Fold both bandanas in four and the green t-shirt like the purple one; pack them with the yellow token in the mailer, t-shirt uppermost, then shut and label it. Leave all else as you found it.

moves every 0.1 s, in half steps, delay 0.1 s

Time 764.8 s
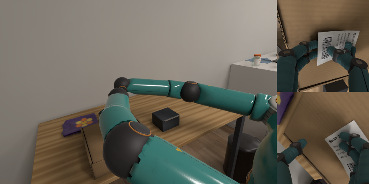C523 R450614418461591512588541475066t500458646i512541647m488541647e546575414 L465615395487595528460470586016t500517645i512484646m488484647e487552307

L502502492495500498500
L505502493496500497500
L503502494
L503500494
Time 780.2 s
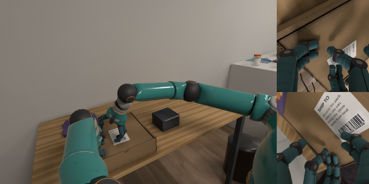C523 R454609397454586521580551468068t500458646i512543646m488545647e547575415 L446616382500587549500451587016t500517645i512484647m488484646e478563287

R499486503 Li500490502
R498492501
R498498501
Lm500495503
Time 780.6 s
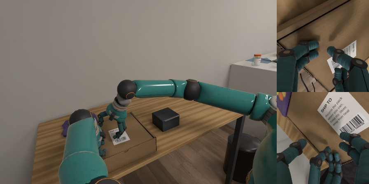C523 R454606398454586521580551468066t500458646i512541646m488541647e547573414 L446616382500587549500451587016t500517645i512484646m488484646e478563287

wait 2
Li500491503
R498504501
R497504502
Lm500495502
hold
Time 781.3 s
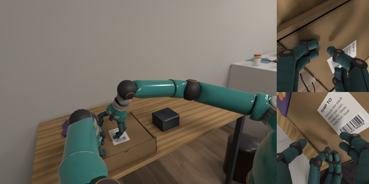C523 R454607398454586521580551468066t500458646i512541646m488541647e547573414 L446616382500587549500451587016t500517645i512484647m488484647e478563287

R498502501
hold
R499500503t500491500i500508500m500508500 Lm500494501
R500498504t500483500i500517500m500517500 L498516501
R503492505t500476500i500524500m500524500 L498512501
R507484508t500477500i500524500m500522500 L498508501i500492503
R513478511 L500500500
